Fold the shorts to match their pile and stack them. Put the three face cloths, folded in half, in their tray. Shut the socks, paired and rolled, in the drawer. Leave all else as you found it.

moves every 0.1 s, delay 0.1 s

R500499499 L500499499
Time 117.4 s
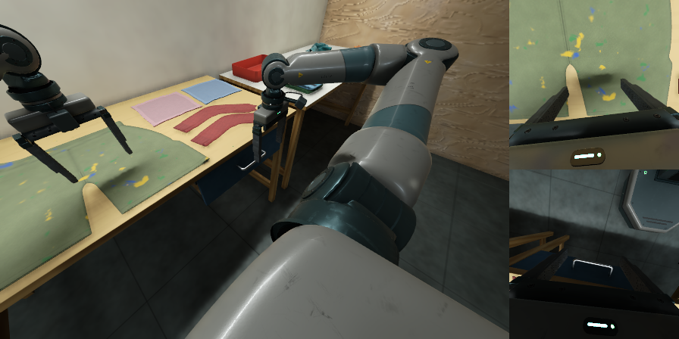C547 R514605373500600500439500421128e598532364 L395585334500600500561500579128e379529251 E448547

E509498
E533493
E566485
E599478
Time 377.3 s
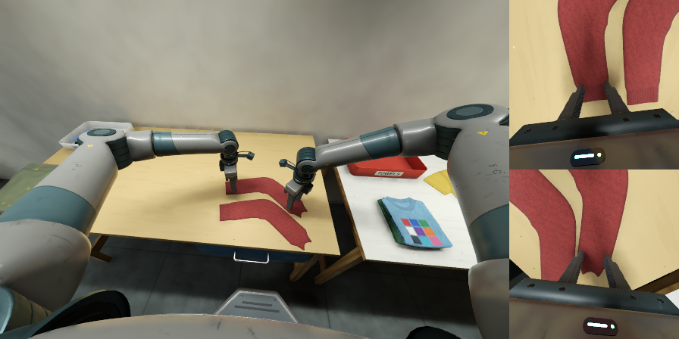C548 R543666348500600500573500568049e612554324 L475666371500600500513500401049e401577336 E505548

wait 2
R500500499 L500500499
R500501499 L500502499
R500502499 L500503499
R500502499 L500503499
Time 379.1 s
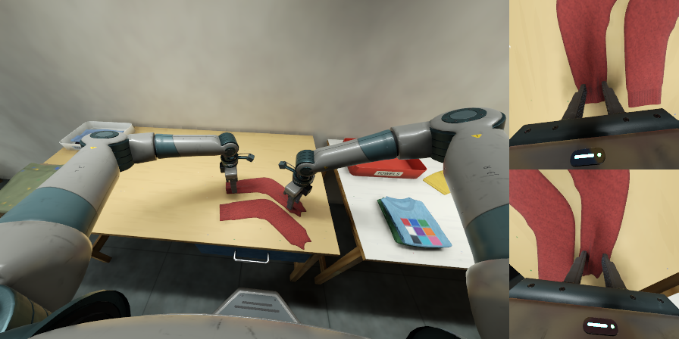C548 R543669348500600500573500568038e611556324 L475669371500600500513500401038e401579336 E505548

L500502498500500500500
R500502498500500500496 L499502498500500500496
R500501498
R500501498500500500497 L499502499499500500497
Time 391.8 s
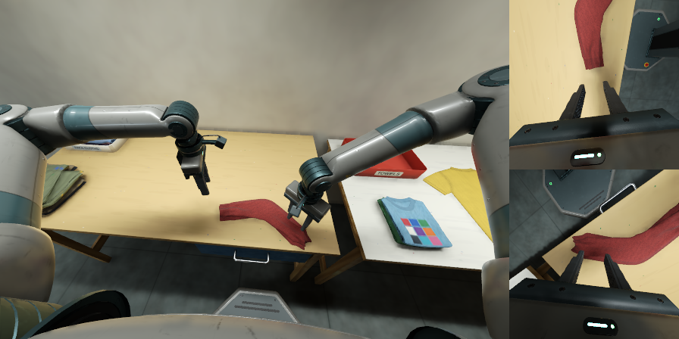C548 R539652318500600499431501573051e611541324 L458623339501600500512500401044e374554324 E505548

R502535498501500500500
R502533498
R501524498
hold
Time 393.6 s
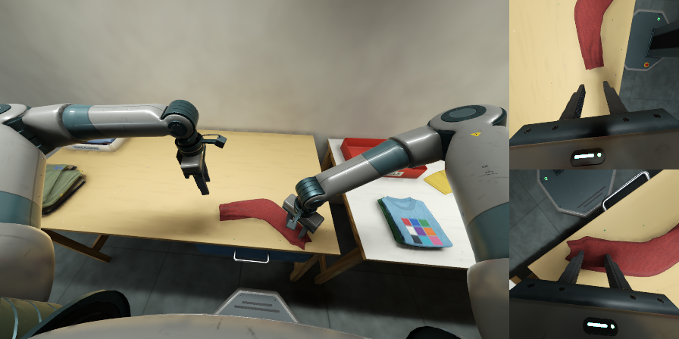C548 R540667318500600500431500573051e611555324 L457623339501600500512500401044e374554324 E505548

R500502499
R500502499500500501494
hold
R501502499
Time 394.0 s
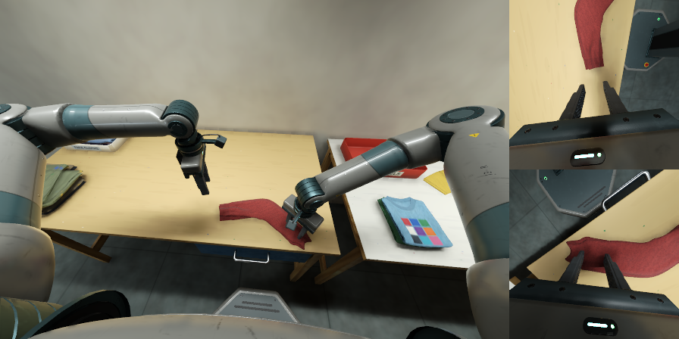C548 R540667318500600500431500573045e612556324 L458623339501600500512500401044e374554324 E505548

hold
R501502499500500500494
hold
hold
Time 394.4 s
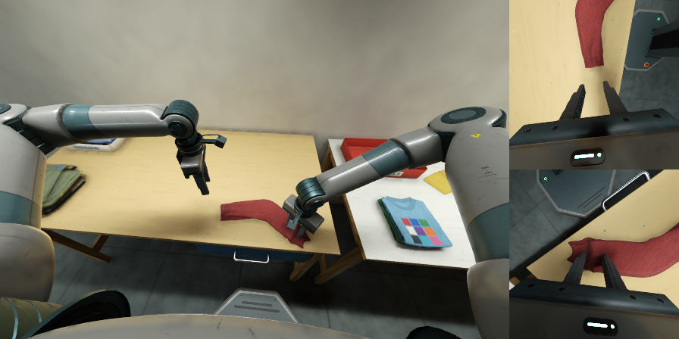C548 R540668318500600500431500573039e612556324 L458623339501600500512500401044e374554324 E505548

hold
hold
hold
hold
hold
hold
hold
hold
hold
hold
hold
hold
hold
hold
hold
hold
hold
hold
hold
R500503500
hold
R500502499
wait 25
R501502499501500500494
hold
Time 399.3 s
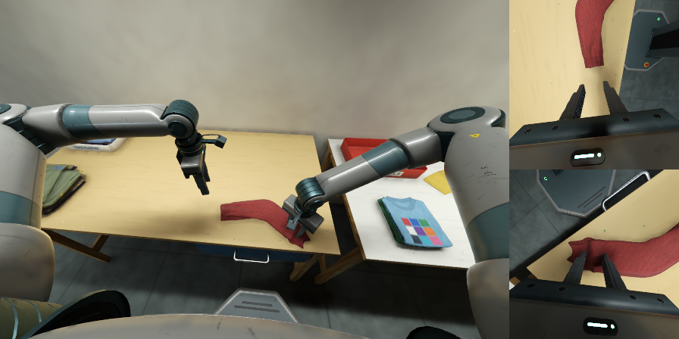C548 R540667318500600500431500573033e612556324 L457623339501600500512500401044e374554324 E505548

R501502499500500500497
hold
R500502499500500500494
hold
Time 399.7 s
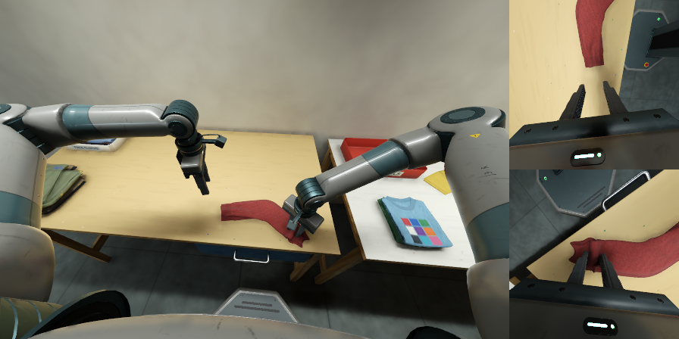C548 R540667318500600500431500573025e612556324 L458623339501600500512500401044e374554324 E505548

R500502499500500500494
hold
R501503499500500500494
R501502499
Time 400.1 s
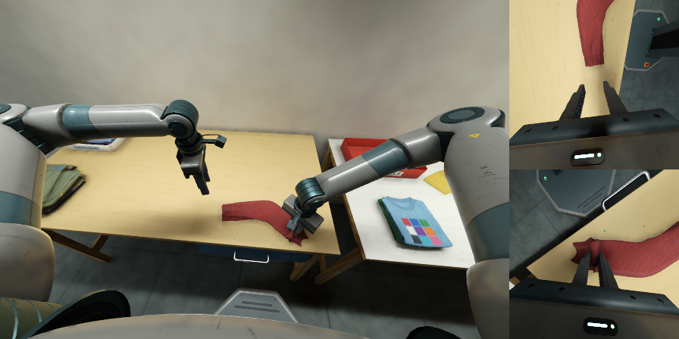C548 R539667318500600500431500573014e612556324 L458623339501600500512500401044e374554324 E505548

R501502499500500500497
hold
R501502499500500500496
hold
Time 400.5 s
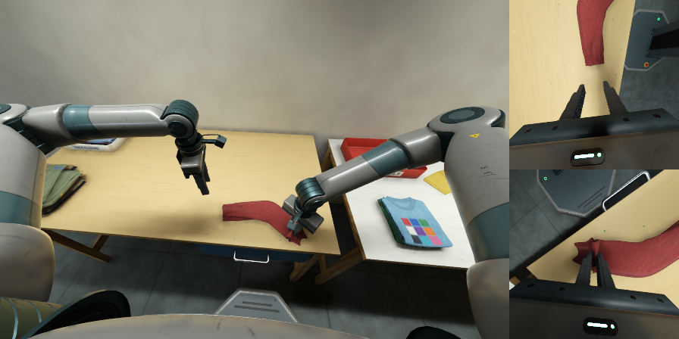C548 R540667318500600500431500573008e612556324 L458623339501600500512500401044e374554324 E505548

R501503499500500500497
hold
R501502499
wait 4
R497490503
R494478507
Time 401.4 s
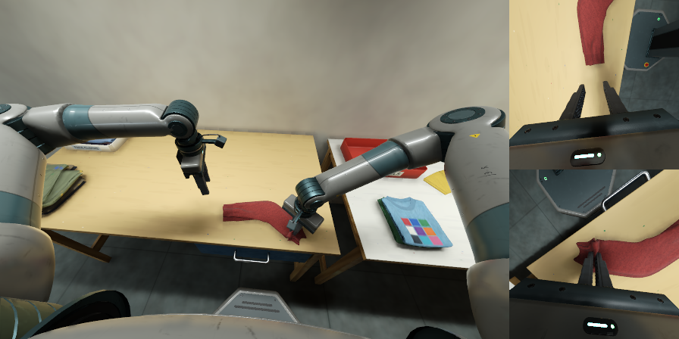C548 R540667318500600500431500573007e612555324 L458623339501600500512500401044e374554324 E505548

R491468510
R490464510
R489462510e494470502
R489462510e492468502
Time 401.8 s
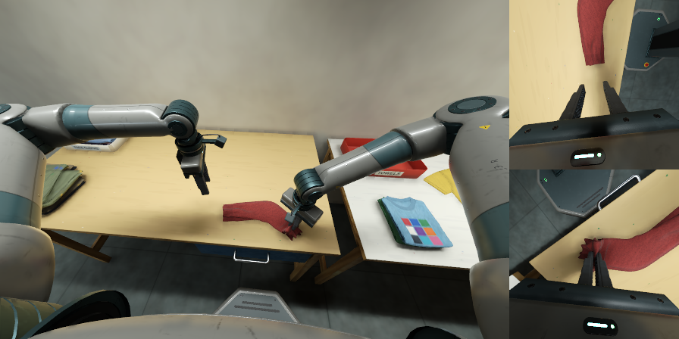C548 R537658321500600500431500573007e610547325 L457623339501600500512500401044e374554323 E505548

R490462511
R490463511
R490463510
R490463510
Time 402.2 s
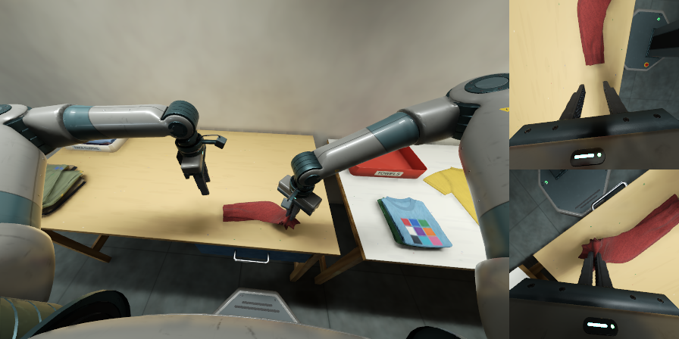C548 R533646325500600500432500573007e608537325 L458623339501600500512500401044e374554323 E505548

R492463511500502500500
R494464513500503500500
R497464514500504500500e500476494
R497464514500504500500e499476494
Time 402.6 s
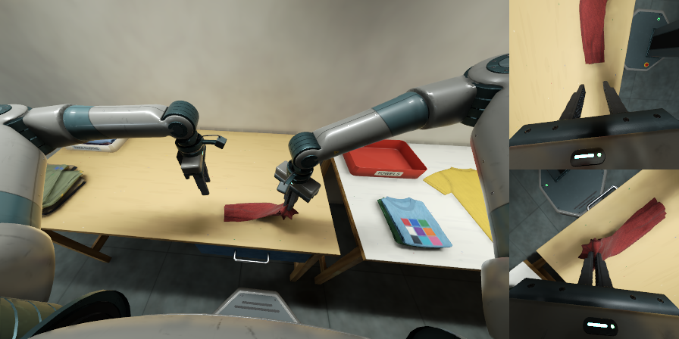C548 R530634329500600500433500574007e607529324 L458623339501600500512500401044e374554323 E505548

R497464514500504500500
R497464514500504500500
R497464514500505500500
R497465514500505500500
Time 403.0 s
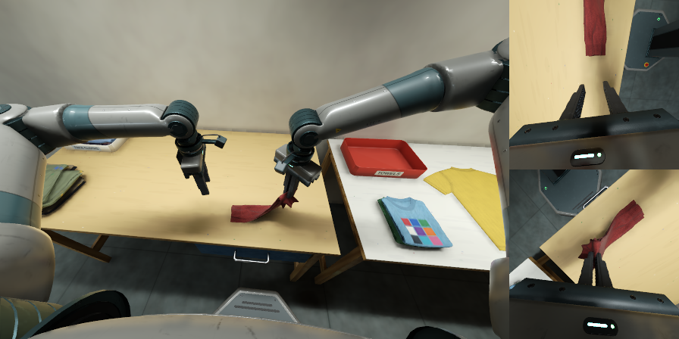C548 R529622334500600500437500577007e607522321 L458623339501600500512500401044e374554324 E505548

R497464513501505500500
R497465513501504500500
R497464514500504500500e496480494
R499465514500505500500e497482494
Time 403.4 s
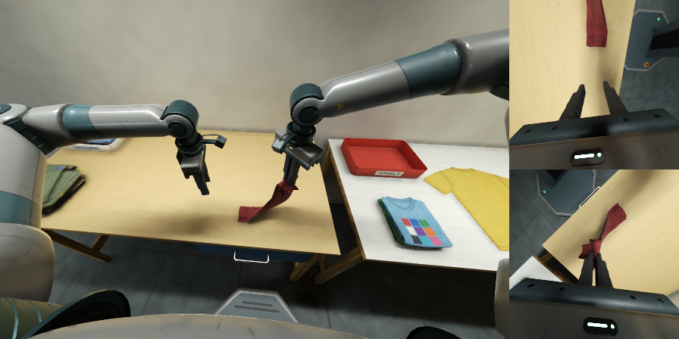C548 R528610339500600500441500581007e607516319 L457623339501600500512500401044e374554323 E505548

R509468515500507500500
R521473516500510500500
R531476517500512500500
R535478517500513500500
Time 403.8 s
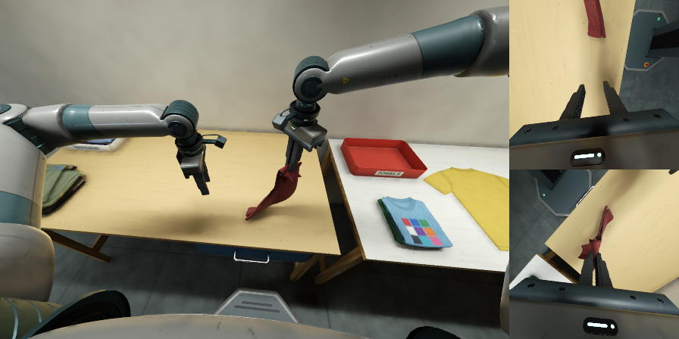C548 R531600344500600500448500585007e610511315 L458623339501600500512500401044e374554323 E505548

R535478517501513500500
R535478517500512500500
R534478517500512500500e517494485
R535478517500513500500
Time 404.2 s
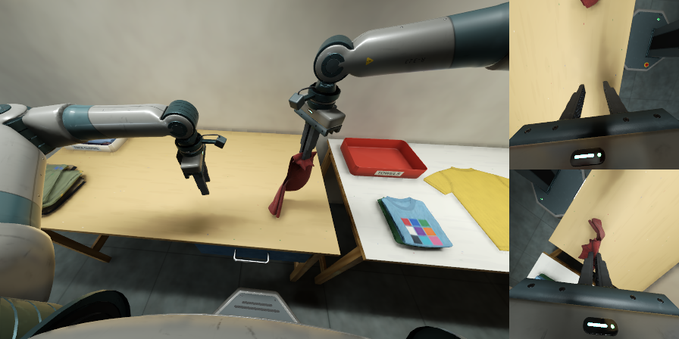C548 R543593350499600500461500592006e617510310 L457623339501600500512500401044e374554323 E505548

R535478517501513500500
R534478517500513499500
R535478517500513499500
R532479516500512499500
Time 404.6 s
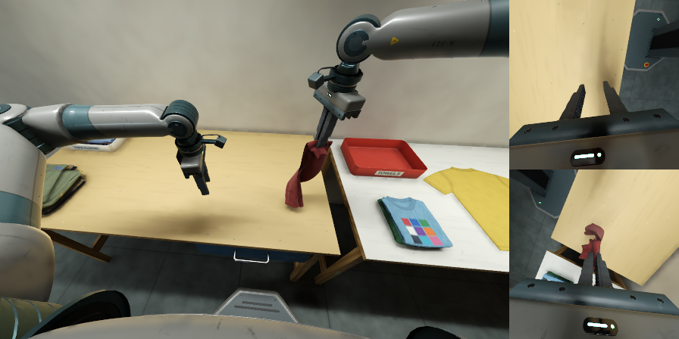C548 R554586357500600500475500597006e622508305 L457623339501600500512500401044e374554324 E505548

R523485511500509500500
R513491505
hold
hold
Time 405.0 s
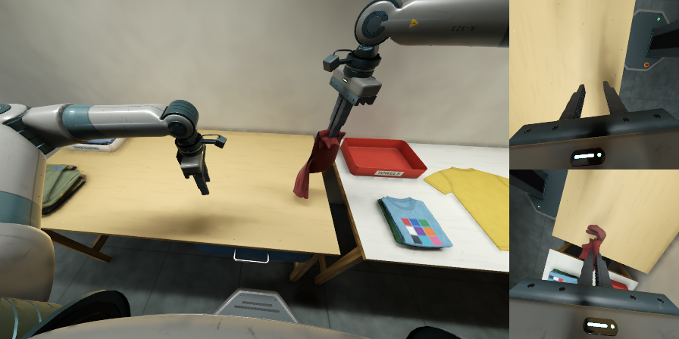C548 R561581360499600500484500599006e624508303 L457623339501600500512500401044e374554323 E505548

R500499499
hold
hold
hold
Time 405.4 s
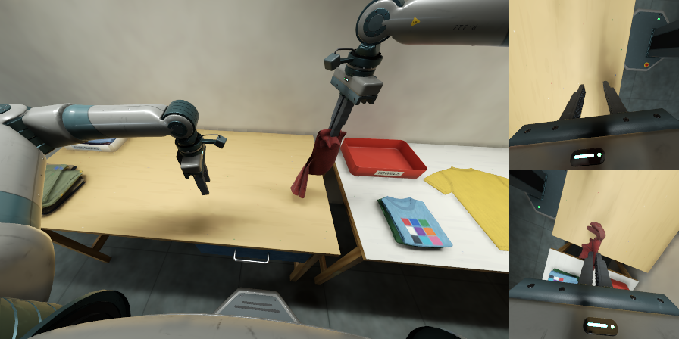C548 R561581360500600500484500599006e624508303 L457623339501600500512500401044e374554323 E505548

hold
hold
hold
L501499498
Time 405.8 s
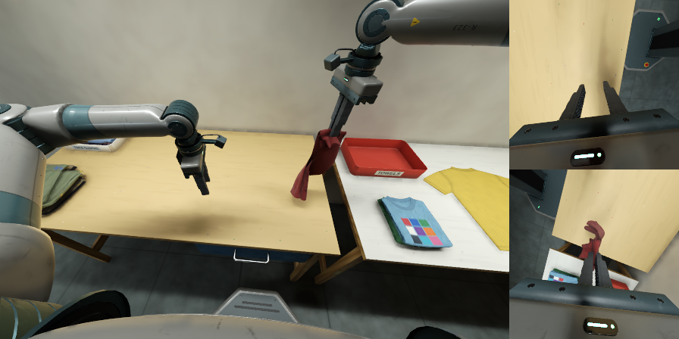C548 R561581360500600500484500599006e624508303 L457623339501600500512500401044e374554323 E505548

L504500497499498499500
L510501494498495497500
L518503491495492494500e503502503
L527504487493488490500e502505502
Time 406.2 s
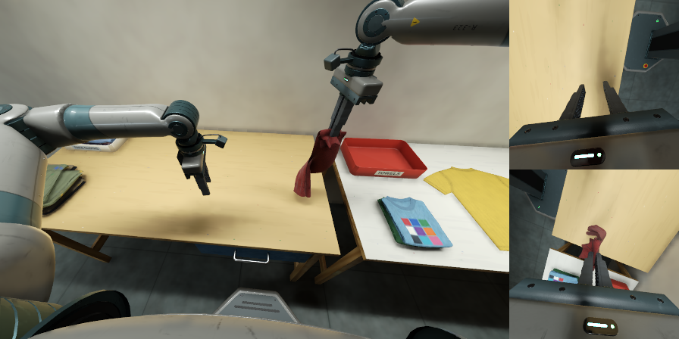C548 R561581360500600500484500599006e624508303 L459623338502600498516498401044e374555324 E505548

L536503483490483487500e504507503
L544502478486478484500e503511502
L552499476483474482500e505513503
L559495475479470481500e504515503
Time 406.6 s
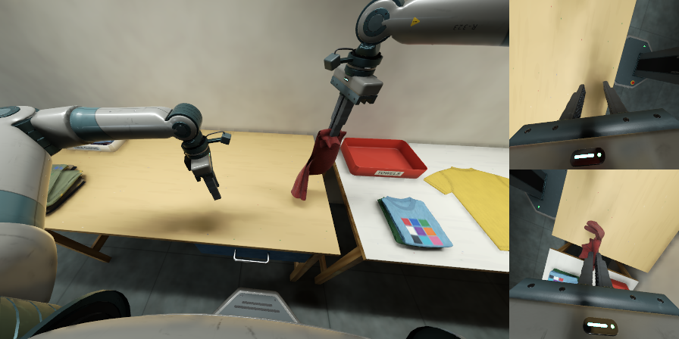C548 R561581360500600500484500599006e624507303 L471624333518598488533483407044e376557325 E505548

L564489475474466480500e506519503
L568482477469462479500e506520502
L570476480465460479500e507521502
L570469486461458480500e505523501
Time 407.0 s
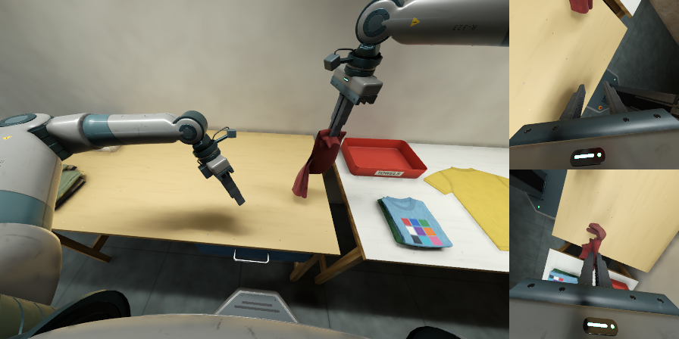C548 R561582360500600500484500599006e624508303 L492621325547585474557449436044e378563326 E505548

L568463494457457481500e507525501
L564458503453458482500e507524501
L558456512450459483500
L552456522448460483500
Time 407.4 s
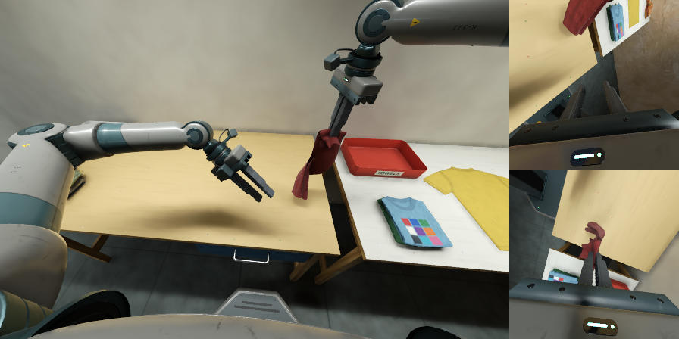C548 R561581360500600500484500599006e624508303 L514610323576557469560420499044e381570327 E505548

L544458530447462484500
L536462537448464484500
L528467541449467485500
L521473543452471486500
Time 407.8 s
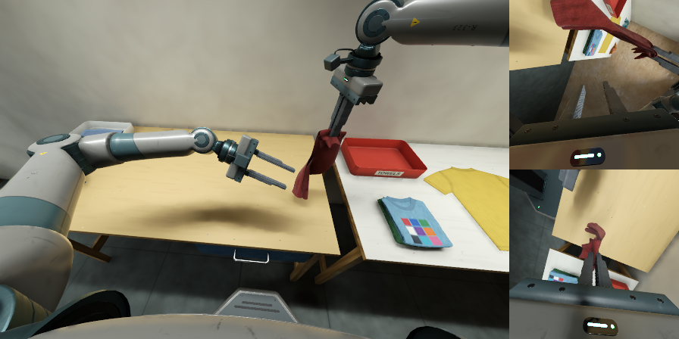C548 R561581360500600500484500599006e624508303 L529597333595526481532432566044e383577326 E505548

L514479544456474487500
L509485542460477488500
L505490538466480489500
L502494532471484490500
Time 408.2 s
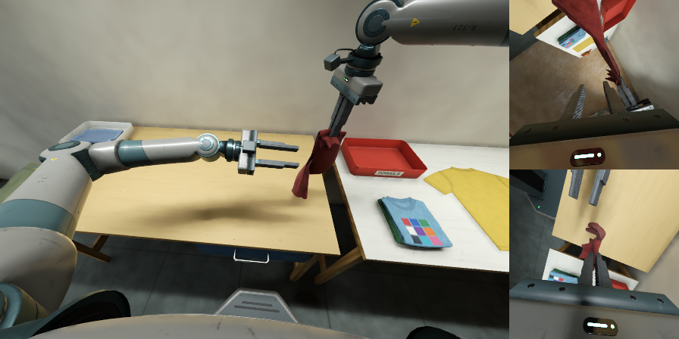C548 R561581360500600500484500599006e624508303 L534590348600507502500472596044e384581326 E505548

L500496525478488492500
L499497518484491494500
L499498511
L500499504496497498500
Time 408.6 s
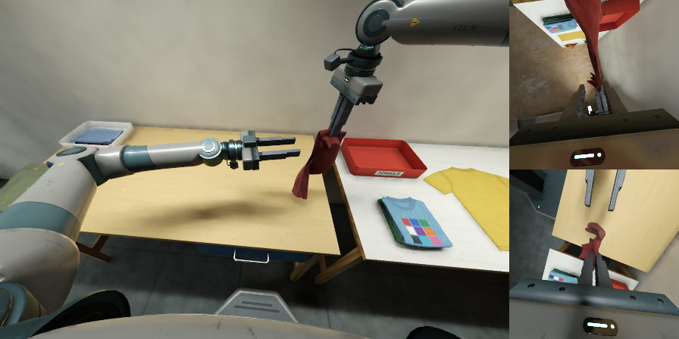C548 R561581360500600500484500599006e624508303 L534589356599501514486498599044e385585325 E505548

L500499501
hold
hold
R494500500 L500499498500500500526
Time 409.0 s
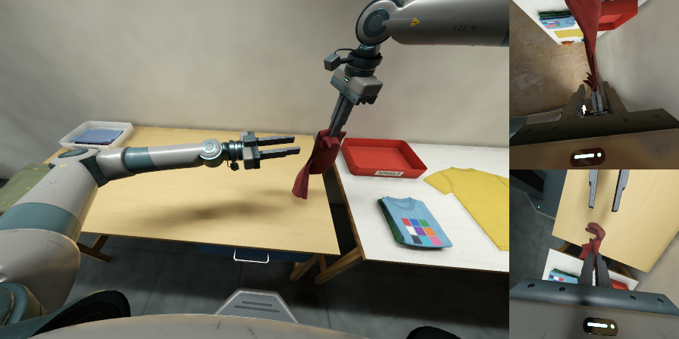C548 R561581360500600500484500599006e624508303 L534589357599500516484500599044e385585325 E505548

R488501501
R483502502
R481503502501500500500
R481503502e485497510
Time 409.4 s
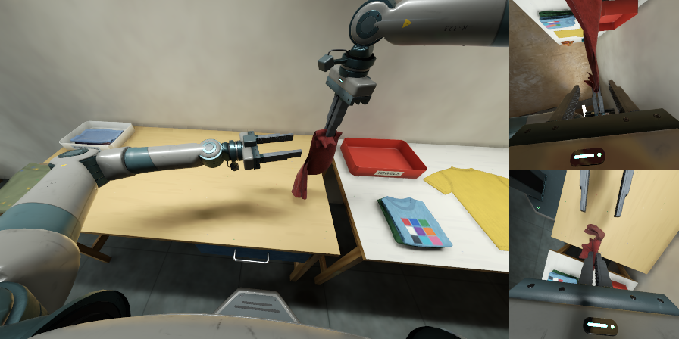C548 R557582361500600500484500599006e621507306 L534589357599500516484500599070e385585325 E505548

R481503501
R481502500
R481501498
R481500497
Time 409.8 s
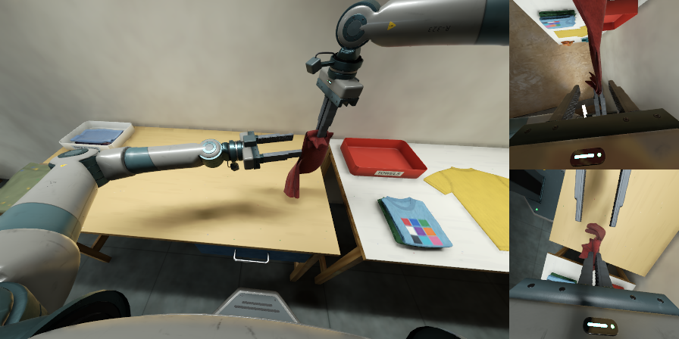C548 R551583362500600500484500599006e617506308 L534589357599500516484500599070e385585325 E505548

R481500496
R480500496
R480500496
R481500496
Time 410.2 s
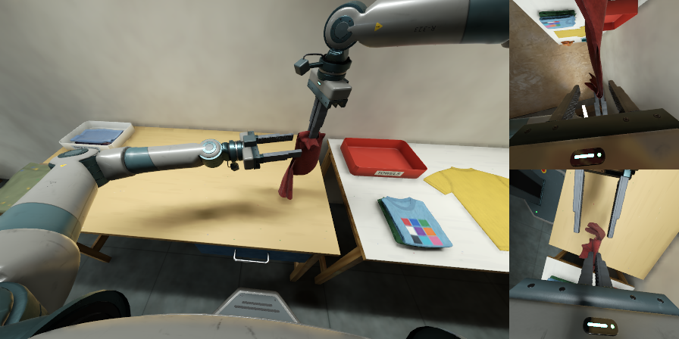C548 R544584361500600501484499599006e613505311 L534589357599500516484500599070e385585325 E505548

R482499496
R482499495
R483499496
R483499496
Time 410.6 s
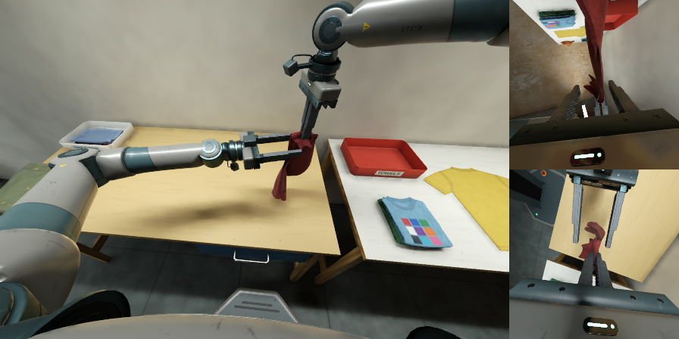C548 R538584360500600501484499599006e609505313 L534589357599500516484500599070e385585325 E505548

R483499496
R483499496e485497506
R484499496
R488499497
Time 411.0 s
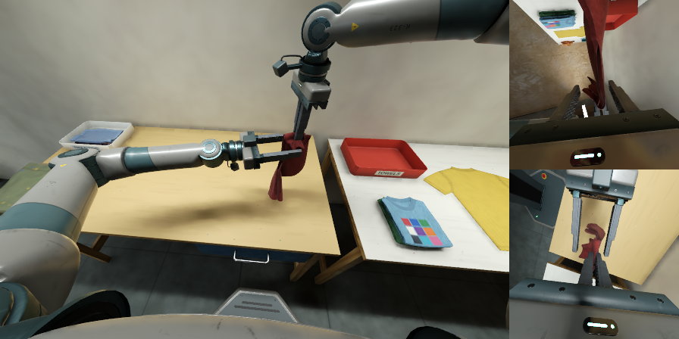C548 R532584359500600500484500599006e604503314 L534589357599500516484500599070e385585325 E505548

hold
hold
hold
hold
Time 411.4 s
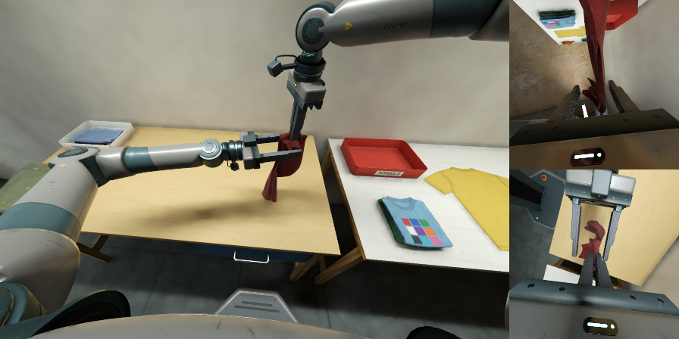C548 R531584359500600501484499599006e603503315 L534589357599500516484500599070e385585325 E505548

hold
hold
hold
hold
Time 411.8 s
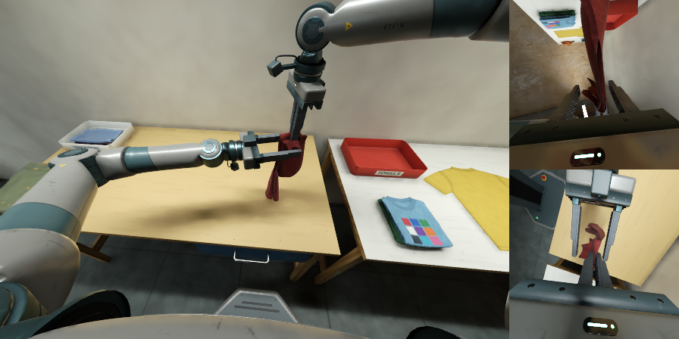C548 R531584359500600501484499599006e603503315 L534589357599500516484500599070e385585325 E505548

hold
hold
hold
hold
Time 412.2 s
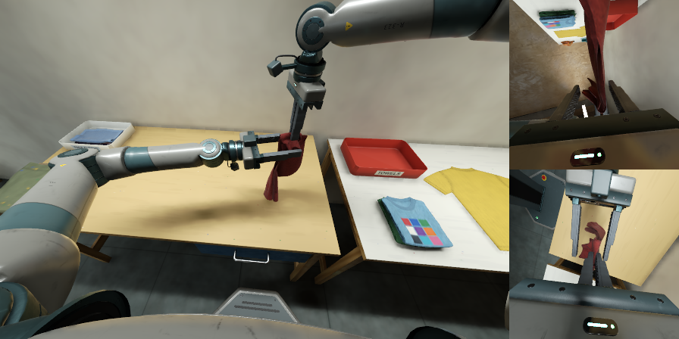C548 R531584359500600501484499599006e603503315 L534589357599500516484500599070e385585325 E505548

hold
hold
hold
hold
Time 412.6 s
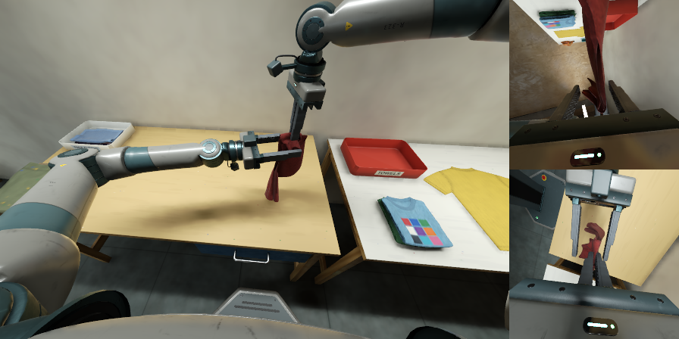C548 R531584359500600501484499599006e603503315 L534589357599500516484500599070e385585325 E505548

hold
hold
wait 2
R501499497 L501499499500500500495
R502499495
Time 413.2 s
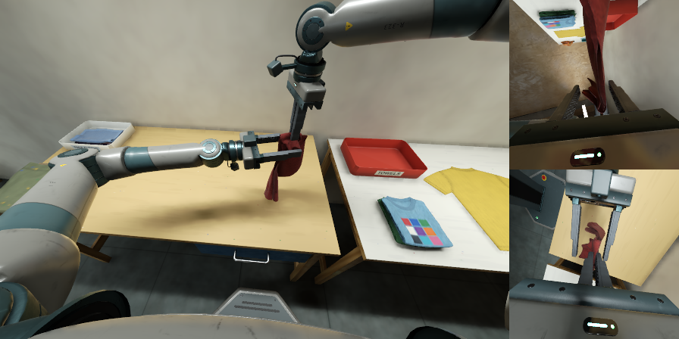C548 R531584359500600501484499599006e603503315 L534589357599500516484500599070e385585325 E505548

R503499494499500500500 L501499499501500500495
R502499493
R502499493 L501499499500500500495
R501499494
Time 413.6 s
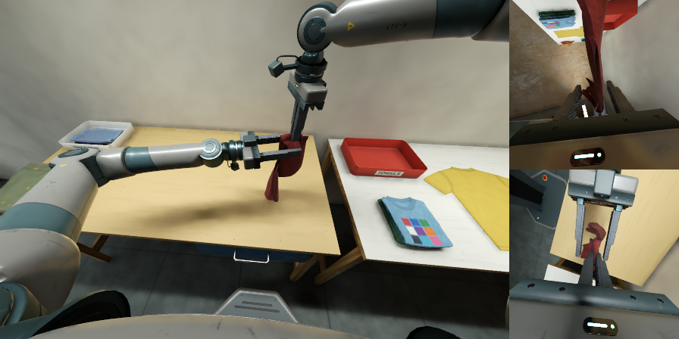C548 R531584357500600500484500599006e604503314 L534589357599500516484500599056e385585325 E505548

R501498495 L500499499500500500495
hold
L500499499500500501495
hold
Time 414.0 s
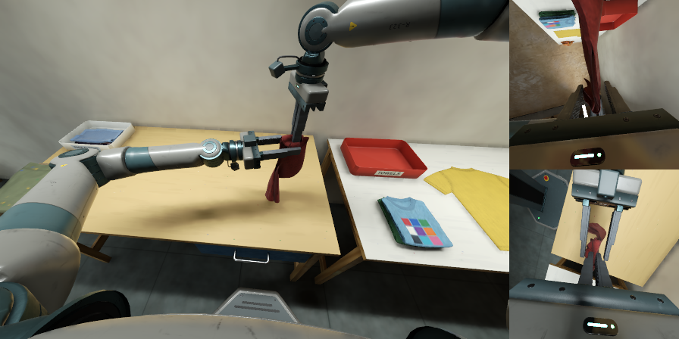C548 R532583356500600500484500599006e605503314 L534589357599500516484500599046e385585325 E505548

L500499499500500500495
hold
L500499499500500500495
hold
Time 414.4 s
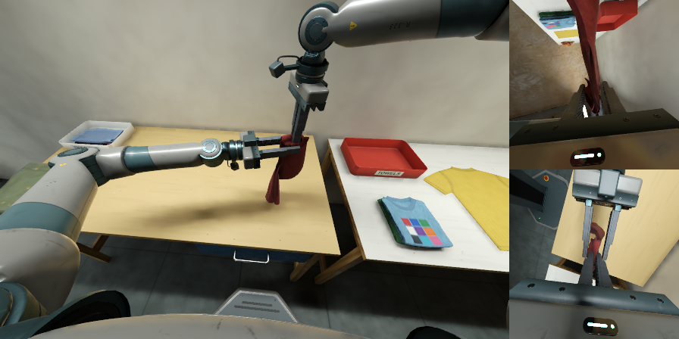C548 R532583356500600500484500599006e605503314 L534589357599500516484500599037e385585325 E505548

L501499498500500500495
hold
L501499498501500500495
hold
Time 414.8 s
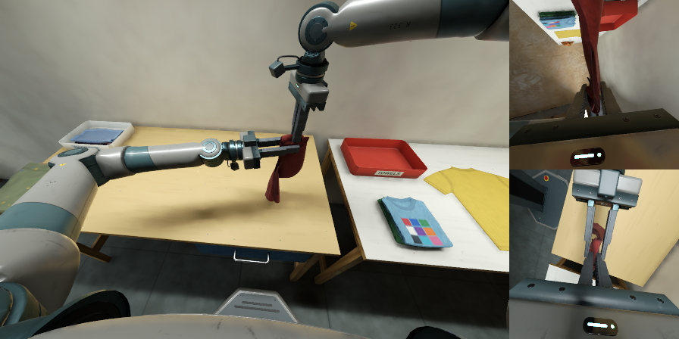C548 R532583356500600500484500599006e605503314 L534589357599500516484500599027e385585326 E505548

L500499499500500500495
hold
L500499499500500500495
hold
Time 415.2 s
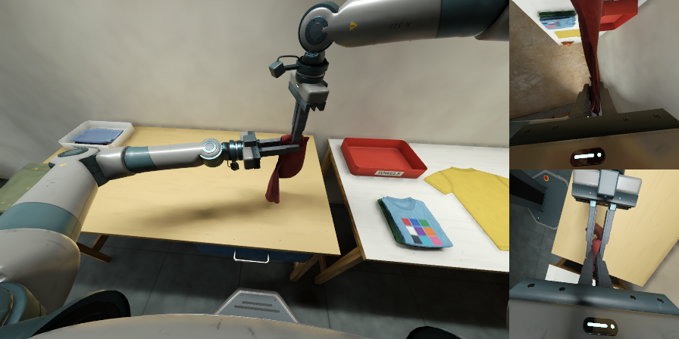C548 R532583356500600500484500599006e605503314 L534589357599500516484500599017e385585325 E505548

L501499499500500500495
hold
L501499499500500500497
hold
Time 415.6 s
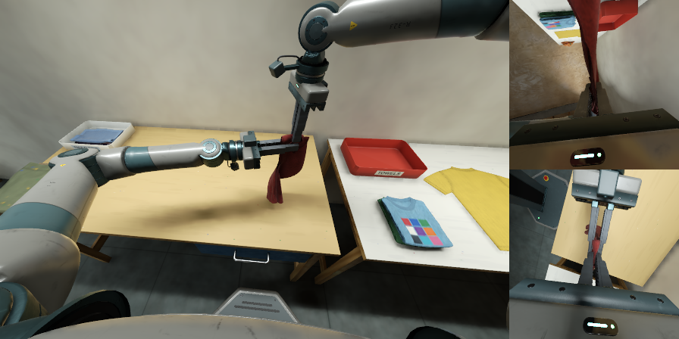C548 R532583356500600500484500599006e605503314 L534589357599500516484500599010e385585325 E505548

R500500498 L500498500500500500497
hold
hold
hold
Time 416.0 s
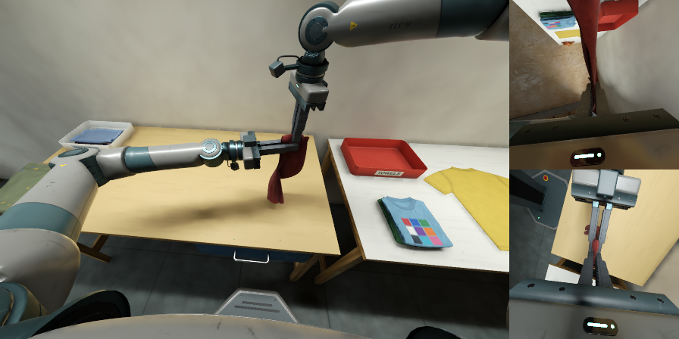C548 R532583356500600500484500599007e605503314 L534589357599500515485500599008e385585325 E505548

L500499500500499500497
L500499500500499500505
hold
hold
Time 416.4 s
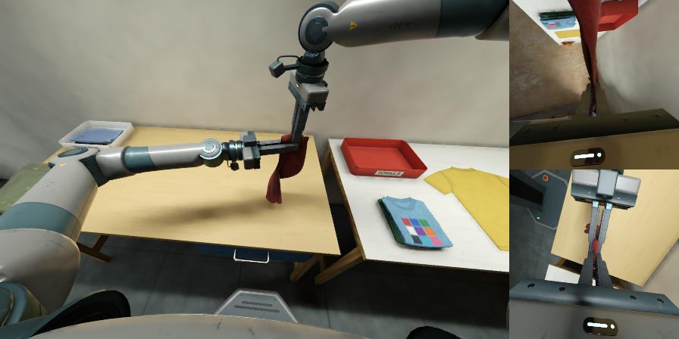C548 R532583356500600500484500599007e605503314 L534589357599500516484500599008e385585325 E505548

hold
hold
hold
hold
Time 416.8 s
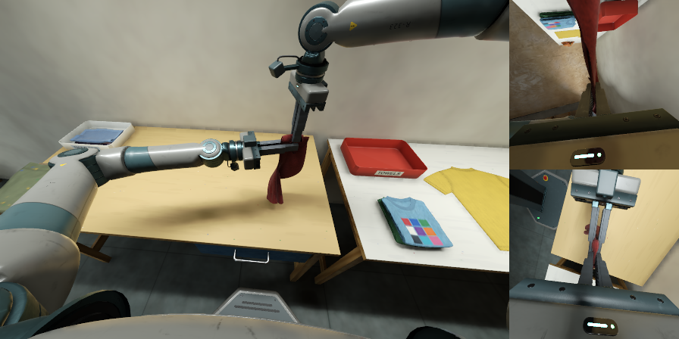C548 R532583356500600500484500599007e605503314 L534589357599500516484500599008e385585325 E505548

R500500498500500499522
hold
hold
hold
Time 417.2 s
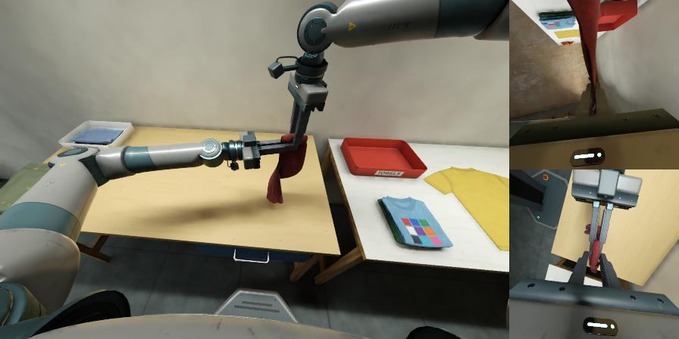C548 R532584356501600500484500599029e604503314 L534589357599500516484500599008e385585325 E505548

hold
R501497499
R502489499
R503480500
R503474500
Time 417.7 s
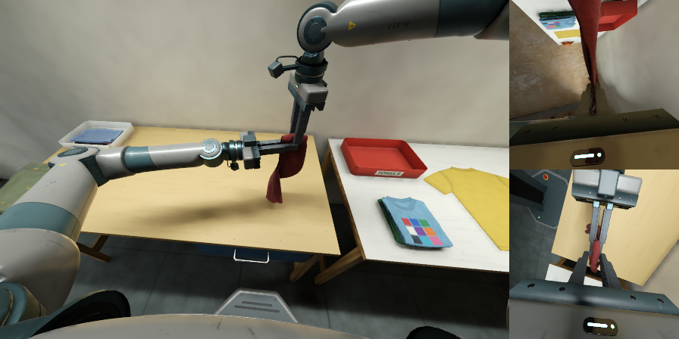C548 R532582356501600500484500599029e604502313 L534589357599500516484500599008e385585325 E505548

R505471500500500500540
R512470501500500500540
R521470503500500500540e510491489
R527469503500500500521 L501499499
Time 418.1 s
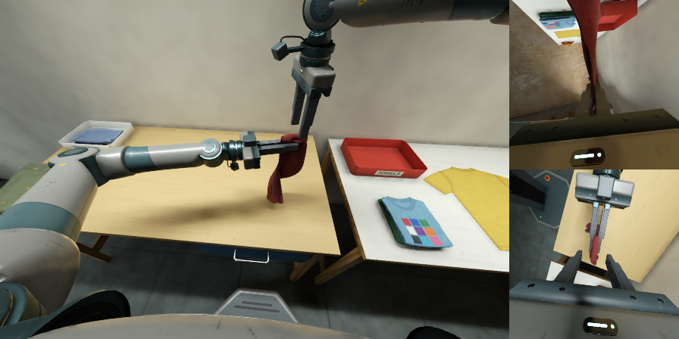C548 R534573357501600500484500599082e606499310 L534589357599500516484500599008e385585326 E505548

R528470503
R521479502
R511488500
hold
